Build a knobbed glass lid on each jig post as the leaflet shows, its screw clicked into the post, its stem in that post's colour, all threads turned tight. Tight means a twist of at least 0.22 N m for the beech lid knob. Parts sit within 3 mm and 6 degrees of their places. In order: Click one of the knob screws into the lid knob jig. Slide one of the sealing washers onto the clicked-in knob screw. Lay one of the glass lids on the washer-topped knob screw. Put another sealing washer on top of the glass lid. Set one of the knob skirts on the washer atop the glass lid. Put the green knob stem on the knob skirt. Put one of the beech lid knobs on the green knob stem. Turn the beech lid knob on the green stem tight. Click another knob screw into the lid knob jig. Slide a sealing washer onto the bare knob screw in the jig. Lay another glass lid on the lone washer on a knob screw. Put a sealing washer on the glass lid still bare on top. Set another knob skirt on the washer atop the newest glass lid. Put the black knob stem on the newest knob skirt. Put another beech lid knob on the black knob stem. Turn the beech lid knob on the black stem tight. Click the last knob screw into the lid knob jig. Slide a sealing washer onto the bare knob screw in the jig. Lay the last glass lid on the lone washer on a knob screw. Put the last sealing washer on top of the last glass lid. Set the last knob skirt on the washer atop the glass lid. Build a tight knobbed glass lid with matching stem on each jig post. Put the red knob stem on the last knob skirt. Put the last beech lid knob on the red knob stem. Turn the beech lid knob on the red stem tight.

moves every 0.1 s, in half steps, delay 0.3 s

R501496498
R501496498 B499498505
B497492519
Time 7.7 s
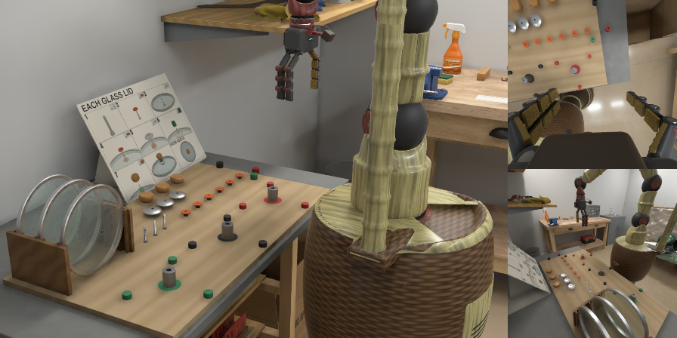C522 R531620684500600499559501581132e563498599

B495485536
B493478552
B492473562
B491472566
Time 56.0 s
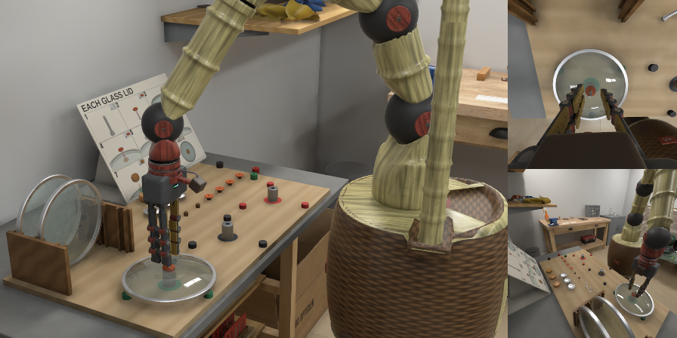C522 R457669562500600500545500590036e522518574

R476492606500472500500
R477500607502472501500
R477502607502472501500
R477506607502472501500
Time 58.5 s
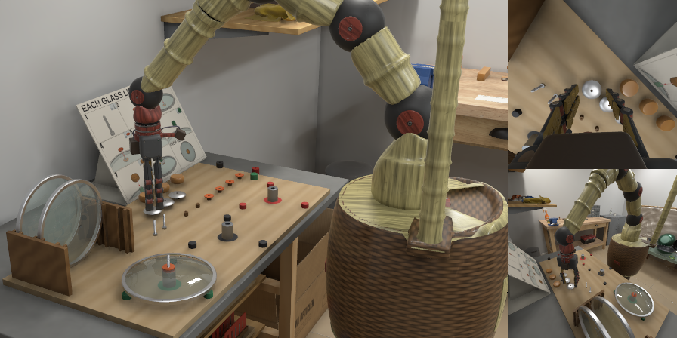C522 R436679646501600499471501596058e507537618

R502508501
hold
hold
R502496501500498500482
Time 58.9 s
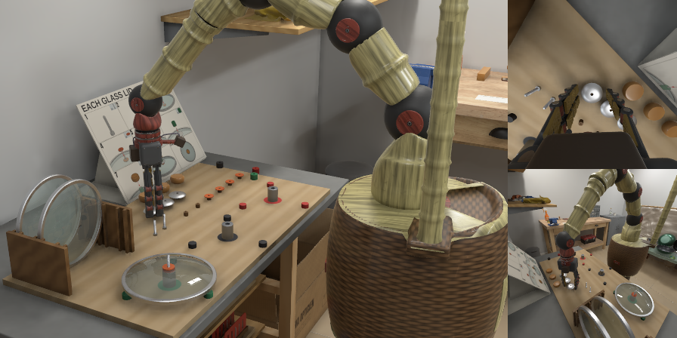C522 R436685646501600499471501596058e505540619

hold
hold
hold
hold
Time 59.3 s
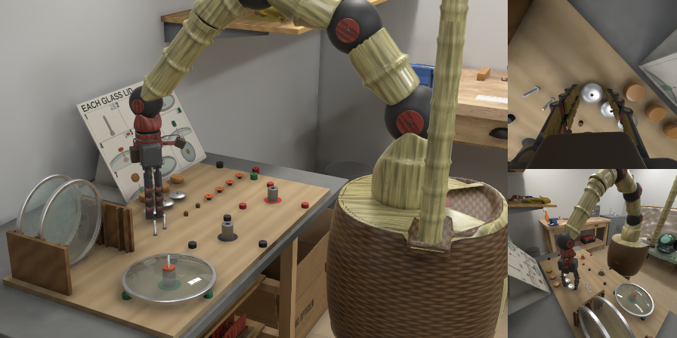C522 R436685646501600499470501595058e505540619

hold
hold
hold
R502496501500502500495
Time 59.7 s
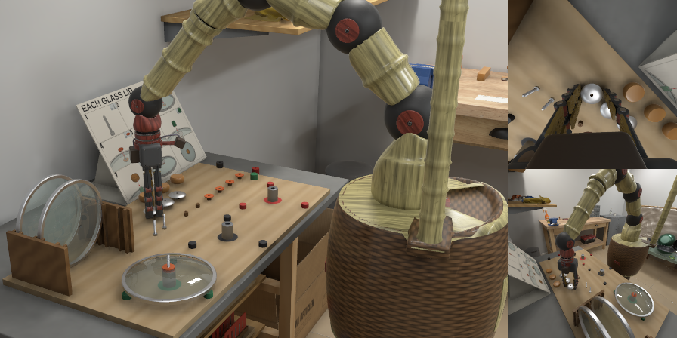C522 R436685646501600499470501595046e505540619

hold
Re488500504
hold
hold
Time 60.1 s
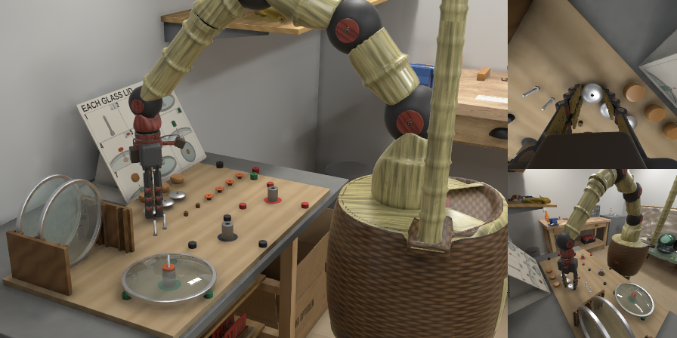C522 R436685646501600499470501595045e505540619

hold
hold
hold
R503480497
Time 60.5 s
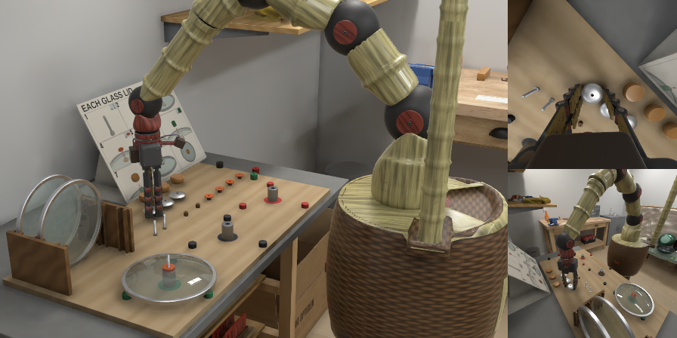C522 R436685646501600499471501596045e504540619

R506460489500502500500
R510444467501508503500
R518440440500514500500
R522442418500520500500
R523450408498524499500
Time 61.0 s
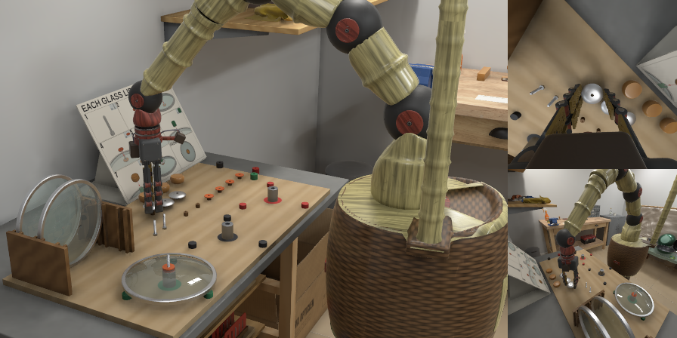C522 R437678644501600500473501596045e507535616

R524458402498526499500
R524462400499526497500
R528466397499526497500
R528470397498526499500
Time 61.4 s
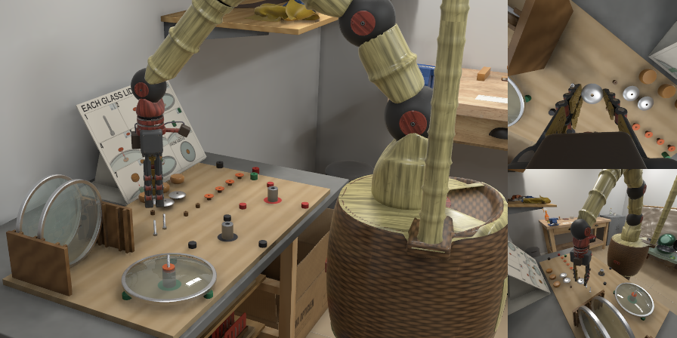C522 R440669628500600500487500599045e512527608

R528474397498528499500
R529478398498528499500
R528482395498528499500
R528484395498526499500
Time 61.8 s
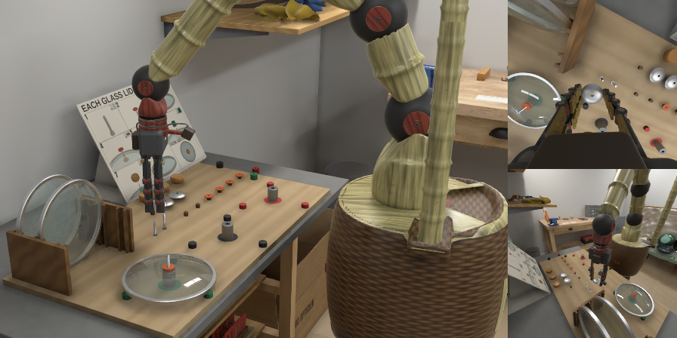C522 R446663606500600501506499600045e519519596

R528490395498526499500
R526494395497528501500
R526504401497526501500
R523510410498524499500
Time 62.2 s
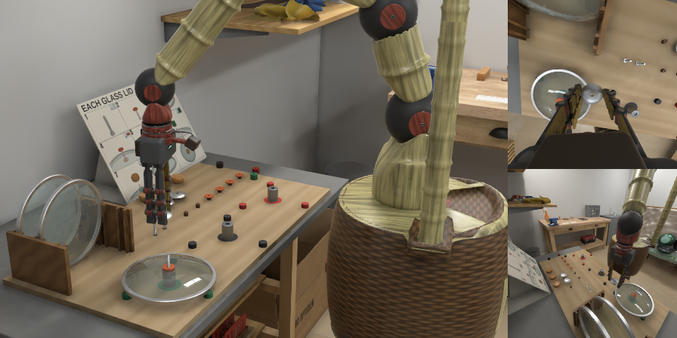C522 R451659584501600501526499597045e524515586

R519524430496518499500
R513532454498512499500
R508532478497506501500
R505522493
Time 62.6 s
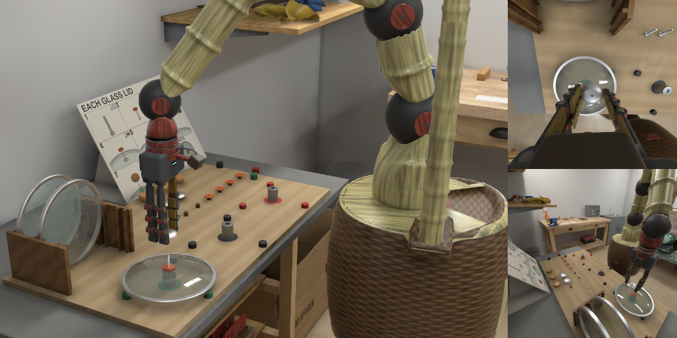C522 R456661564501600501543499590045e526514576

R504510501
Re479502494
R504498501500500500500
R502498501
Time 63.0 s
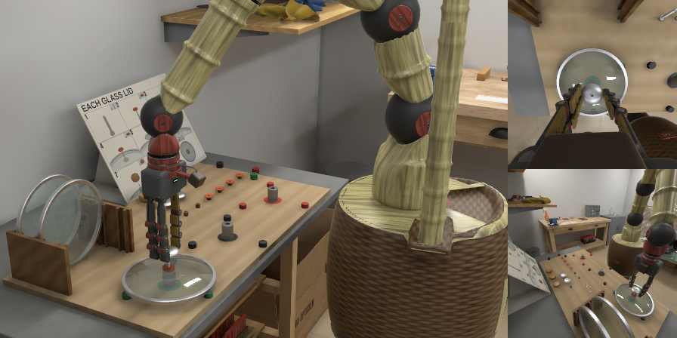C522 R457668560501600500546500589045e523517573

hold
R502500501
R502506501
R502508501
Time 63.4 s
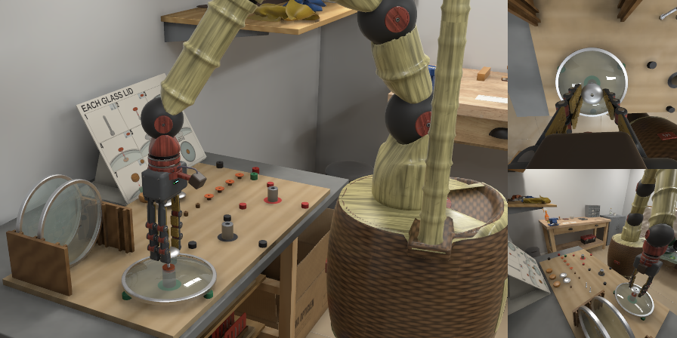C522 R457668560501600500546500589045e522517573

R502506501
hold
R504498501
hold
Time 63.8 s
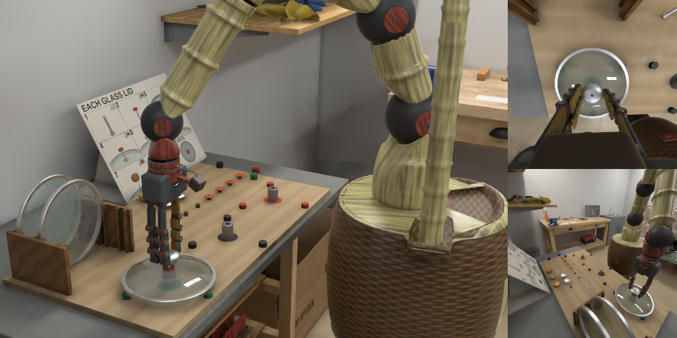C522 R457670559501600500546500589045e521517572

hold
R502510501
R502522501
R502526501
R502518501500500500511
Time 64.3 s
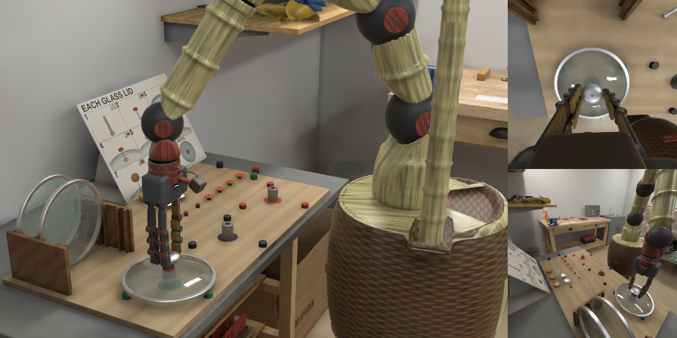C522 R457670559501600500546500589045e521518572

R504508501
hold
R504500501
hold
